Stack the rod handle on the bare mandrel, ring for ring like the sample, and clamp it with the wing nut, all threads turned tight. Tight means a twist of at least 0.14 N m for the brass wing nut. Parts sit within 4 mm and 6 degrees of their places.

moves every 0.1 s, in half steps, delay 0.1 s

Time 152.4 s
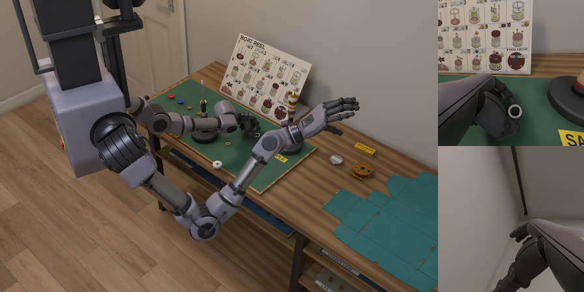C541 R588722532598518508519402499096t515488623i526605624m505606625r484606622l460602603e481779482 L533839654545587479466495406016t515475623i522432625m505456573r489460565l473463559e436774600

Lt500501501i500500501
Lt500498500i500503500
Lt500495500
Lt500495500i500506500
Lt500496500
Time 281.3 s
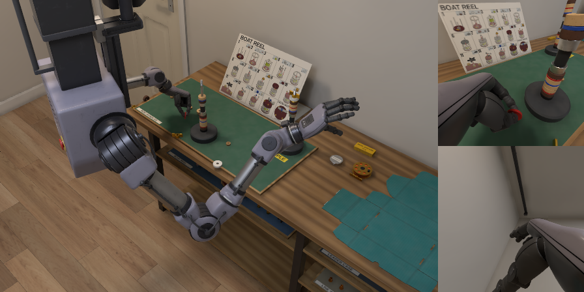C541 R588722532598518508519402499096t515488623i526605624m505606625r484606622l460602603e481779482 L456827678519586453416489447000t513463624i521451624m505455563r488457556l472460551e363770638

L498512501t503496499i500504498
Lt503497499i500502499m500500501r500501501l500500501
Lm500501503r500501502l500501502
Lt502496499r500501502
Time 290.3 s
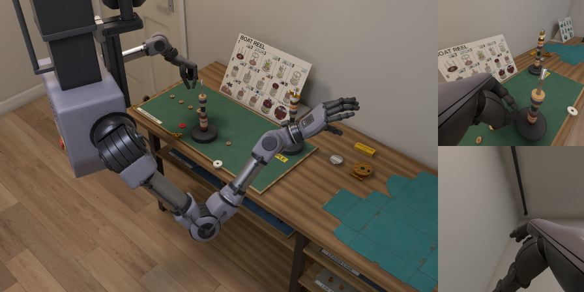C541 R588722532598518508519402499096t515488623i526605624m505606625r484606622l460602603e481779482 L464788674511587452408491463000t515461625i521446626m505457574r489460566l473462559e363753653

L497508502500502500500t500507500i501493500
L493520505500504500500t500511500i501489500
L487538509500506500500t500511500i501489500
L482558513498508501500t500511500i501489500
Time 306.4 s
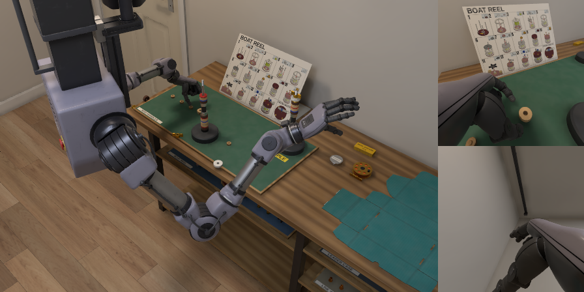C541 R588722532598518508519402499096t515488623i526605624m505606625r484606622l460602603e481779482 L466828703528587459423494436028t515483624i523424626m505456574r489460566l473462560e386768644

L526518482
L523526484
L516530489502500499500
L508528494
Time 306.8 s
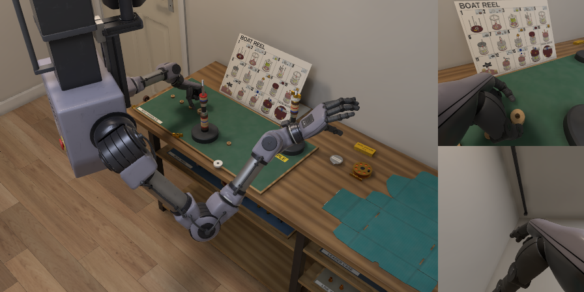C541 R588722532598518508519402499096t515488623i526605624m505606625r484606622l460602603e481779482 L470831700528587459424494435028t515483624i523424626m505456574r489460566l473462560e390771641

L503524498t501497500i500502500
L502516499t501496500i500503500l500500499
L501510502t501491499i500508499m500500498r500500498l500500498
Lt500499500i500501500m500501500r500501500l500501500
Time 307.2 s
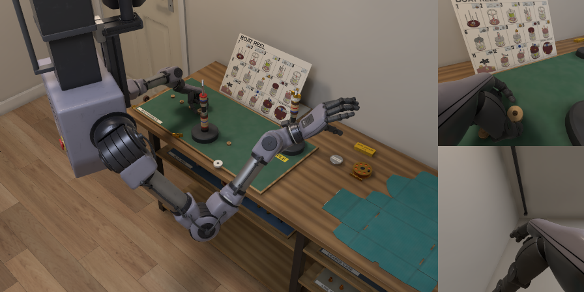C541 R588722532598518508519402499096t515488623i526605624m505606625r484606622l460602603e481779482 L472837699529587460424495435024t515480624i523426626m505456574r489460566l473462559e393771640

L498502501m500500501r500500501l500500501
Lt499503501m500500501r500500501
Li500504500
hold
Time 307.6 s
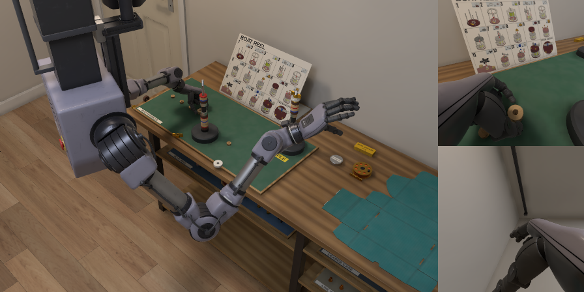C541 R588722532598518508519402499096t515488623i526605624m505606625r484606622l460602603e481779482 L471837699529587460424495435023t515480625i523427626m505457575r489460566l473462560e393771640

Li499505500
Li499505500
Li499505500
Li499505500
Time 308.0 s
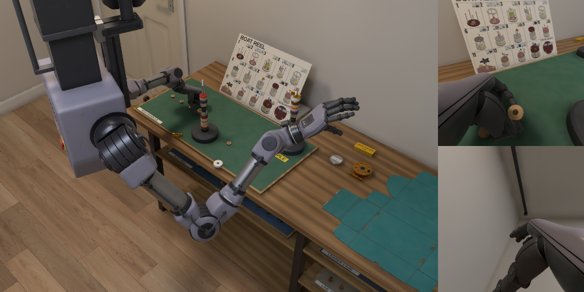C541 R588722532598518508519402499096t515488623i526605624m505606625r484606622l460602603e481779482 L471837699528587460424495435020t515481625i522434626m505456575r489460566l473462560e393771640

Li499505500
Li499505500
hold
Lt501492499i500505498m500500499r500500499l500500499
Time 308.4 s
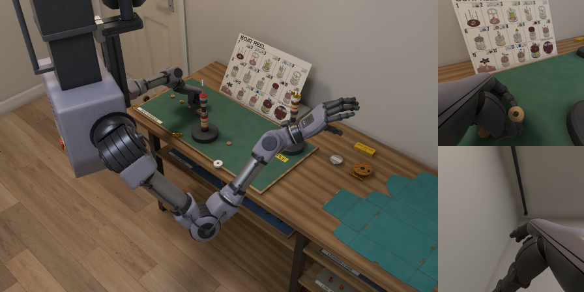C541 R588722532598518508519402499096t515488623i526605624m505606625r484606622l460602603e481779482 L472837699529587460424495435018t515481625i522439626m505456575r489460566l473462560e393771640

Lt501486497i499510496m500500497r500500497l500500497
hold
Lt501488498i499511497m500500497r500500497l500500497
Li499511496m500500497r500500497
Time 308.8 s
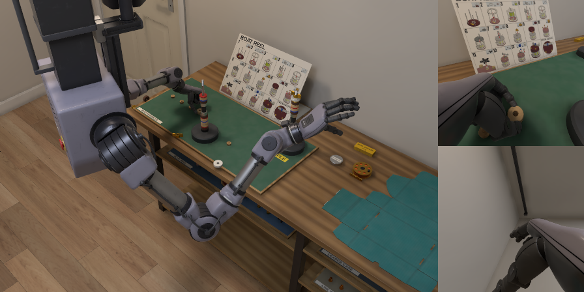C541 R588722532598518508519402499096t515488623i526605624m505606625r484606622l460602603e481779482 L471837699528587460424495435015t514478624i522439626m505456572r489460563l473462557e393771640

Lt502489498i499512496m500500497r500500497l500500498
Lm500500497r500500497l500500498
hold
L500494500t503488498i499511496m500500497r500499497l500499498
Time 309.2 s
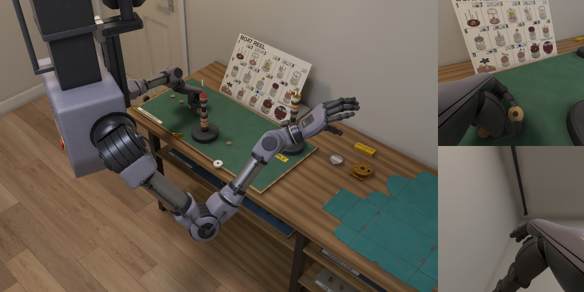C541 R588722532598518508519402499096t515488623i526605624m505606625r484606622l460602603e481779482 L471837699528587460424495435015t514478624i522440626m505456568r489460560l473462554e393771640

L500484500
L498468501m500500497r500499498l500499498
L499446498
L499424491m500499498r500499499l500499498
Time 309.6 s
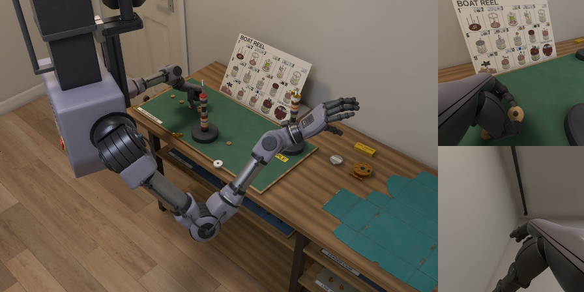C541 R588722532598518508519402499096t515488623i526605624m505606625r484606622l460602603e481779482 L471832699528587460424495435015t514479624i522440626m505456565r488459557l473461552e391771640

L500408483497502500500t502487498
L499400474t502486497i499513495m500499499r500498499l500499499
L500400468497502500500t503484497i499514495
L501402463
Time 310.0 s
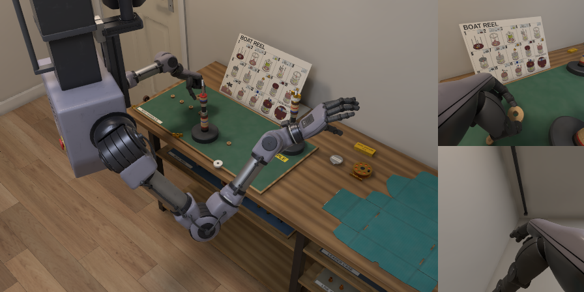C541 R588722532598518508519402499096t515488623i526605624m505606625r484606622l460602603e481779482 L471812695528587459424495436016t514478624i522440625m505455563r488457556l472460551e380769643

L501402460497502500500
L500402458
L501402456
L502406454
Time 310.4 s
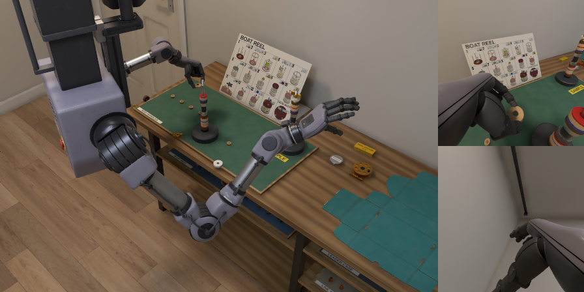C541 R588722532598518508519402499096t515488623i526605624m505606625r484606622l460602603e481779482 L471794687528587459423494436016t514478624i522440626m505455563r488457556l472460550e370763647

L503406452500500500500
L505412451
L506424452500500500500
L507440454
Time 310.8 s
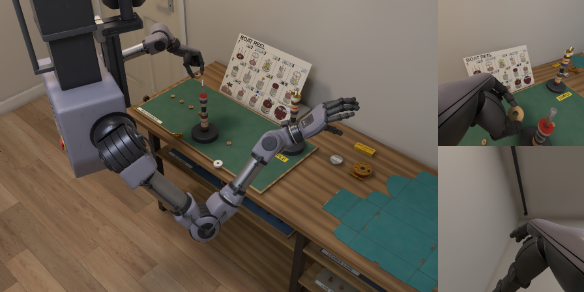C541 R588722532598518508519402499096t515488623i526605624m505606625r484606622l460602603e481779482 L472772676528587459423495436015t514478624i522440626m505455563r488457556l472460550e364753653

L510458459500500500500
L512478468
L510494476
L507504485
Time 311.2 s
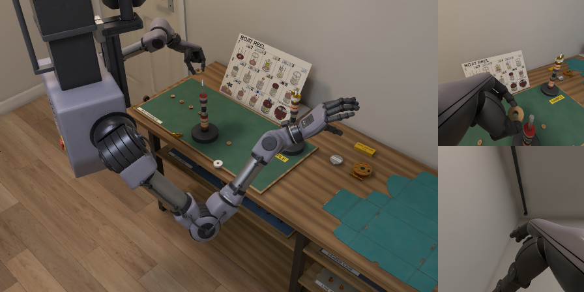C541 R588722532598518508519402499096t515488623i526605624m505606625r484606622l460602603e481779482 L474764668528587460424495436015t514478624i522440626m505455563r488457556l472460550e366753654

hold
hold
hold
L504502495
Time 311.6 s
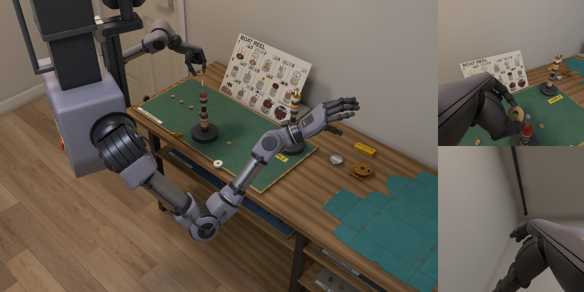C541 R588722532598518508519402499096t515488623i526605624m505606625r484606622l460602603e481779482 L474765667528587459424495436015t514478625i522440626m505455563r488457556l472460550e368756652

L508504487
L513504481
L513504481500500503500
L513504481
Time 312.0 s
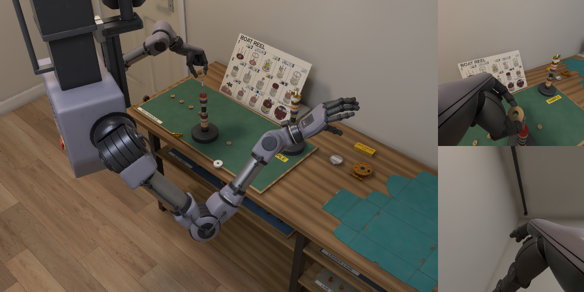C541 R588722532598518508519402499096t515488623i526605624m505606625r484606622l460602603e481779482 L476765664528587459423494436015t514478625i522440626m505455563r488457556l472460550e371760650

L510504483
L506506491
L500506497
L500506500
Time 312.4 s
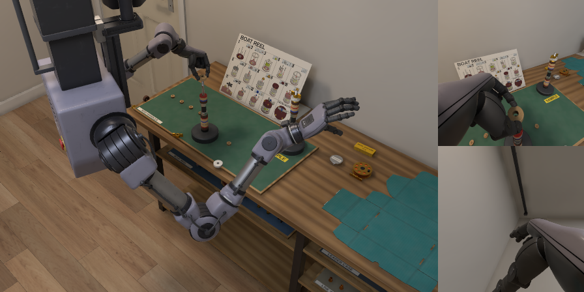C541 R588722532598518508519402499096t515488623i526605624m505606625r484606622l460602603e481779482 L478766661527587459424493436015t514478624i522440626m505455563r488457556l472460550e377766646

L500506500
L500508500
L500510500
L500512500
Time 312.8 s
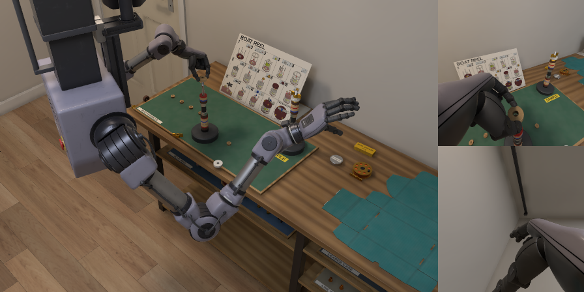C541 R588722532598518508519402499096t515488623i526605624m505606625r484606622l460602603e481779482 L478768661527587459424494436016t515478625i522440626m505455563r488457556l472460550e377766645

L500516500
L500518500
L500522500
L500530500
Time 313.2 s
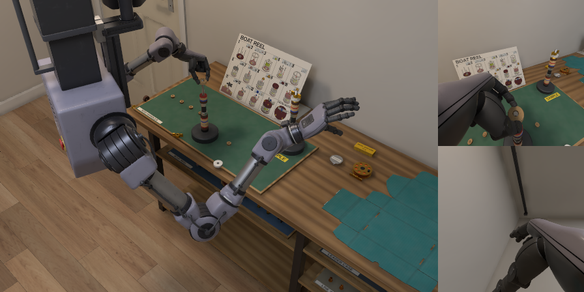C541 R588722532598518508519402499096t515488623i526605624m505606625r484606622l460602603e481779482 L478771661527587459424493436016t515478625i522440626m505455563r488457556l472460550e376768644

L500538500
L501544502
L501546502
L500538500
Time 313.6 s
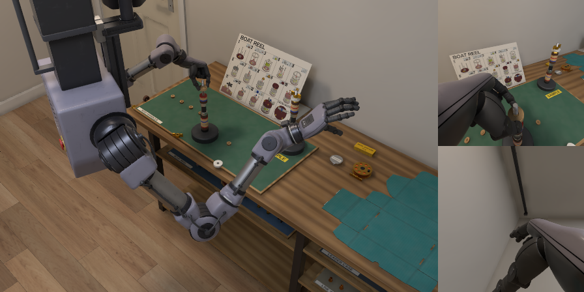C541 R588722532598518508519402499096t515488623i526605624m505606625r484606622l460602603e481779482 L478780661527587459423493436016t515478625i522440626m505455563r488457556l472460550e376771640

L500526500
L501516502
L500512500
L500506500
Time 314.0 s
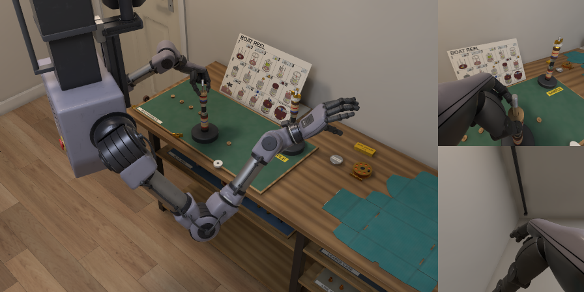C541 R588722532598518508519402500096t515488623i526605624m505606625r484606622l460602603e481779482 L478785661527587459424493436016t515478625i522440626m505455563r488457556l472460550e375774637

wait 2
Lt501492499i499507498
Lt500501500i500501500
Li500499500
L500502500
Lt501500500i500499500
Lt500501500i500499500
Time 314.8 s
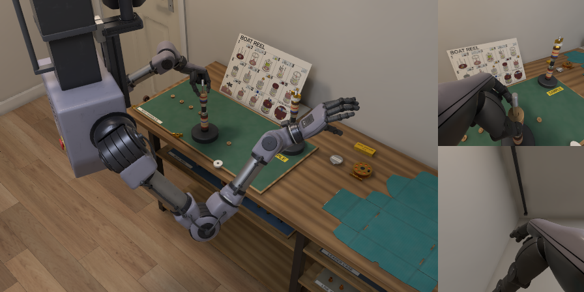C541 R588722532598518508519402499096t515488623i526605624m505606625r484606622l460602603e481779482 L478786661527587459424493436019t514480625i522438626m505455563r488457556l472460550e375774637

Lt500505500i500495500m500500501
Li501490500m500501505r500502504l500501504
Lt500502500m500502507r500503506l501503505
Lt500498500m500501507r500503507l501502506
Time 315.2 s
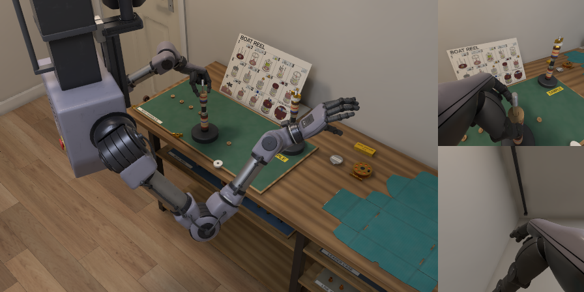C541 R588722532598518508519402499096t515488623i526605624m505606625r484606622l460602603e481779482 L478786661527587459424493436025t515484625i522433626m505455565r488457557l472460551e375774637

Lt500497500m500500506r500501506l500501505
Lt500496500r500500504
L496500505t500501500i500497500l500500502
L492498513i500496500m500500501r500500501
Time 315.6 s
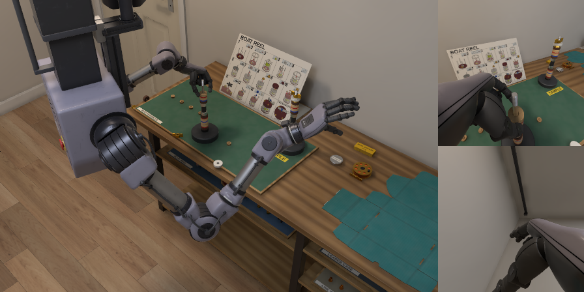C541 R588722532598518508519402499096t515488623i526605624m505606625r484606622l460602603e481779482 L478786661527587459424493436024t515482625i523428626m505457573r489460565l473462558e375774637

L482494530
L472488547501498502500
L459488563505498504500
L448496573510496508500
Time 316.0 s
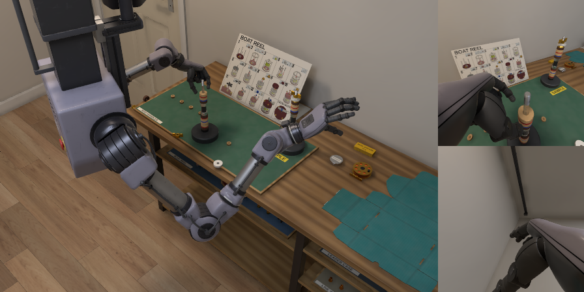C541 R588722532598518508519402500096t515488623i526605624m505606625r484606622l460602603e481779482 L474785667527587460424493436028t515483625i523424626m505457574r489460566l473462559e369767643

L441508576515496511500
L435524572521494517500
L434536570527494521500
L435542565529494521500
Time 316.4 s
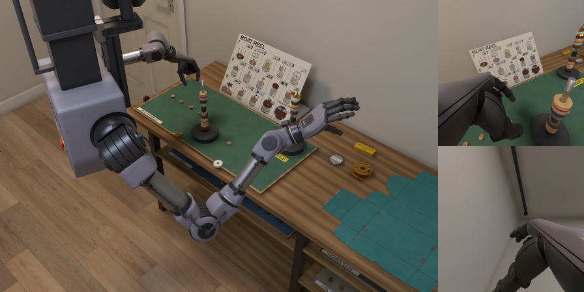C541 R588722532598518508519402499096t515488623i526605624m505606625r484606622l460602603e481779482 L462786683520593470426494433028t515483625i523424626m505457574r489460566l473462559e357752652

L436546559529494521500
L435550557529492521500
L436552555529492521500
L435554550531494520500
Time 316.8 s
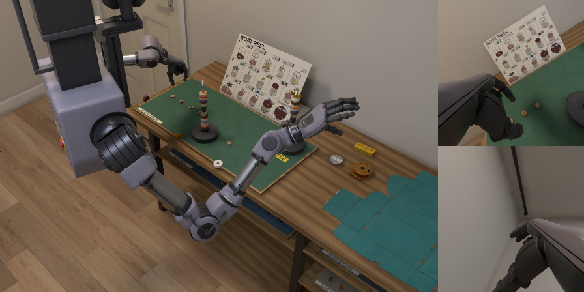C541 R588722532598518508519402499096t515488623i526605624m505606625r484606622l460602603e481779482 L447796697506599492430498428028t515483625i523424626m505457574r489460566l473462559e351748651

L431556551532494522500
L431556551531494520500
L431554551531496520500
L428556550531494520500
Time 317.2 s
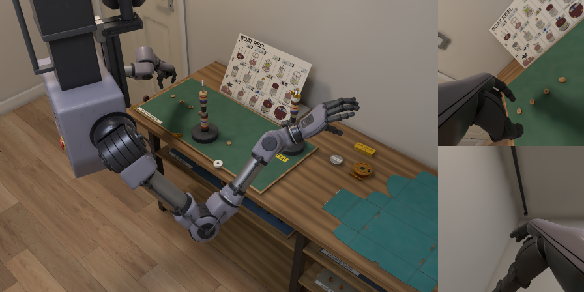C541 R588722532598518508519402500096t515488623i526605624m505606625r484606622l460602603e481779482 L432808710491599514434504425028t515483625i523424626m505457574r489460566l473462559e348753646

L427558549529494521500
L426556547529494521500
L428554548529496521500
L432552545528496522500
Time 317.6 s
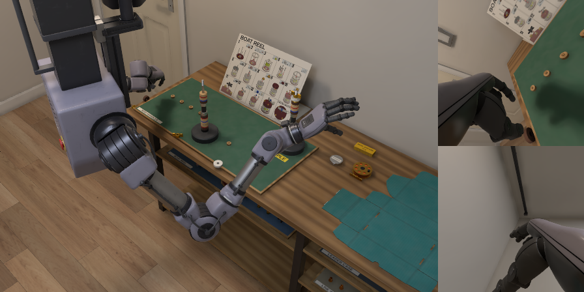C541 R588722532598518508519402500096t515488623i526605624m505606625r484606622l460602603e481779482 L416820721475591534435511424028t515483625i523424626m505457574r489460566l473462559e347761639

L440544540522496521500
L451536532517496517500
L464524522511498512500
L478516513507498507500
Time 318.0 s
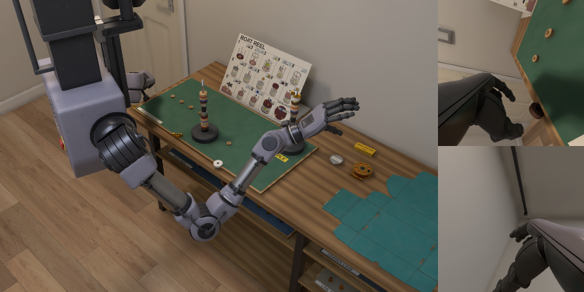C541 R588722532598518508519402499096t515488623i526605624m505606625r484606622l460602603e481779482 L402829730461579547435513425028t515483625i523424626m505457574r489460566l473462559e351768634

L487510506505500504500
hold
hold
hold
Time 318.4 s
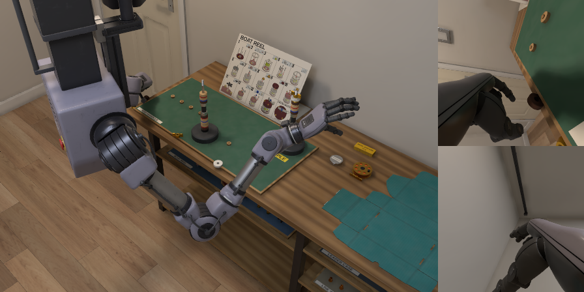C541 R588722532598518508519402499096t515488623i526605624m505606625r484606622l460602603e481779482 L399831732458576550435514425028t515483625i523424626m505457574r489460566l473462559e352769633

L504500499500498500500
L512502496
L522510490500498500500
L529520485
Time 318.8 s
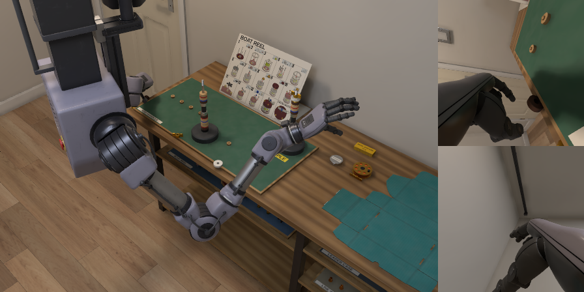C541 R588722532598518508519402499096t515488623i526605624m505606625r484606622l460602603e481779482 L401831732458576550436514425028t515483625i523424626m505457574r489460566l473462559e353770633

L525528487500498500500
L517530493500498500500
L508528497
L502524499t501497500i500503500
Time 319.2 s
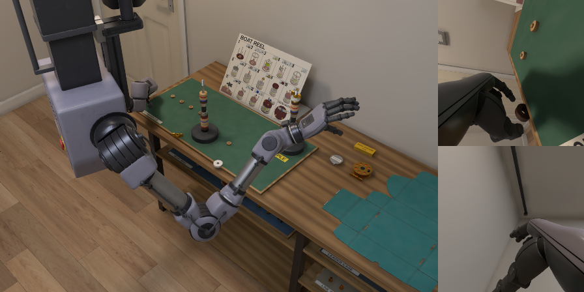C541 R588722532598518508519402499096t515488623i526605624m505606625r484606622l460602603e481779482 L405837729457576549437514424028t515483625i523424626m505457574r489460566l473462559e359775630

L499516498t501494499i500506499
L500510500t500498500i500502500
hold
hold
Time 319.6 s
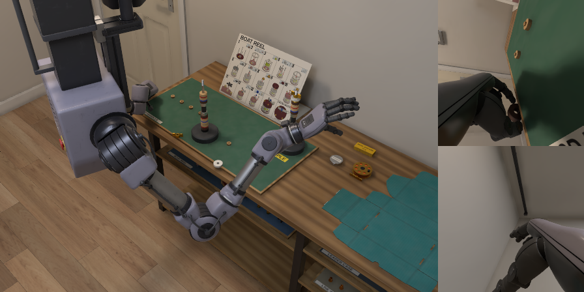C541 R588722532598518508519402499096t515488623i526605624m505606625r484606622l460602603e481779482 L405840729457576549437514424022t515479624i523428625m505457574r489460566l473462559e362777629

hold
Lt500496500i500505500
Lt500495500i499506500
Lt500495500i499507500
Lt500495500i499507500
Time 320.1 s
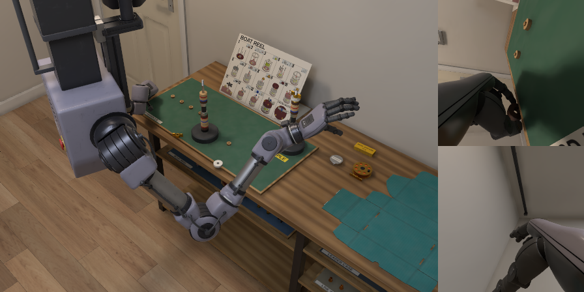C541 R588722532598518508519402499096t515488623i526605624m505606625r484606622l460602603e481779482 L405841729457576549437514424018t515477625i522432626m505457574r489460566l473462559e362777629

Lt500495500i499507500
Lt500497499i499504499
Lt501492498i499509497m500500499r500500499l500500499
Lt502486496i499513495m500500497r500500497l500500497
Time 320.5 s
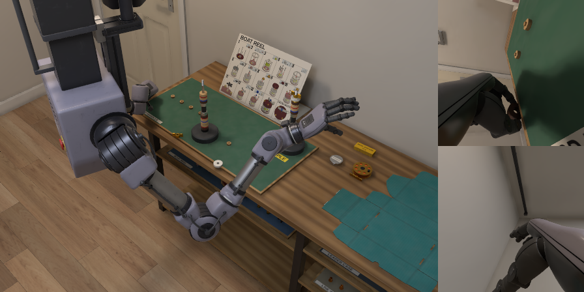C541 R588722532598518508519402499096t515488623i526605624m505606625r484606622l460602603e481779482 L405840729457576549437514424015t514476625i522435626m505457574r489460566l473462559e362777629

Lt502484496i499514495
Lt502483496i499515495m500500497r500500497l500500498
Lm500500497r500500497l500500498
Lt503484496m500500497l500500498
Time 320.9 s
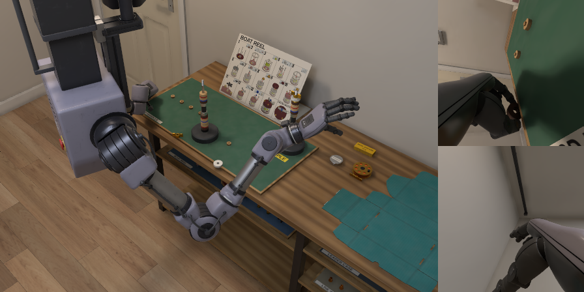C541 R588722532598518508519402499096t515488623i526605624m505606625r484606622l460602603e481779482 L405840729457576549437514424013t514474624i522436626m505456571r489460562l473462556e362777629

Lm500500497r500500497l500500498
L500494500
L498482501t504485496m500500497r500499497l500499498
L498460501
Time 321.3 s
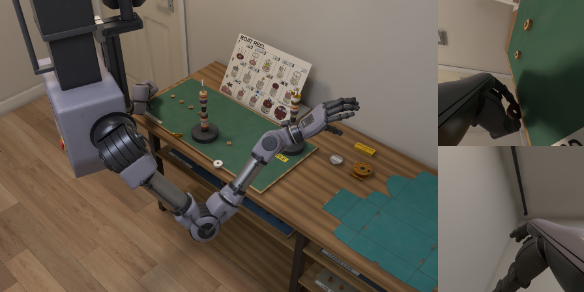C541 R588722532598518508519402499096t515488623i526605624m505606625r484606622l460602603e481779482 L405840729457576549437514424013t513474624i522436626m505456567r489460559l473462554e362777629

L500436500m500500497l500499498
L510416493493500497500m500499498r500499499
L527404486485500493500
L547404477478502489500m500499499r500499499l500499499
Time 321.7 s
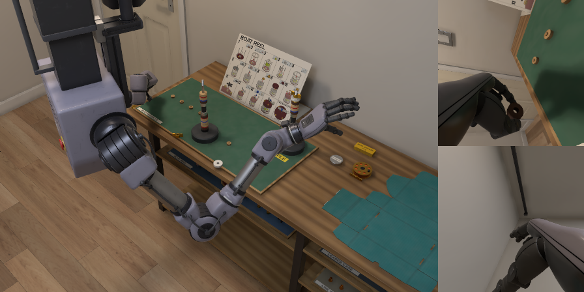C541 R588722532598518508519402500096t515488623i526605624m505606625r484606622l460602603e481779482 L406825728459578547437512423013t514474624i522436626m505456563r488458556l473461552e354771633

L562412467471504483500
L569424459466504482500
L571434458464504484500
L571440458466506482500
